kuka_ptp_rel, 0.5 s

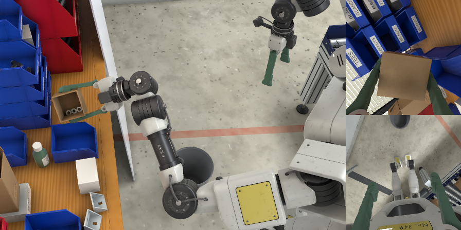R joints 170 10 -89 105 -84 55 -171, 379 -36 1185, -15 0 -99, 0 -100 0, 124. L joints 97 36 -37 89 -14 -88 -60, 844 478 1155, 74 57 -36, -59 29 -75, 86. Torso joints 356. Camera 157 1014 2189, 31 -53 -79, -82 -57 6

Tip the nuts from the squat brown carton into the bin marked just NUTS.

L: PTP_REL {A1 -0.83, A2 0.43, A3 0.67, A4 0.71, A5 1.17, A6 1.14, A7 1.56}
L: GRIP(81.0)
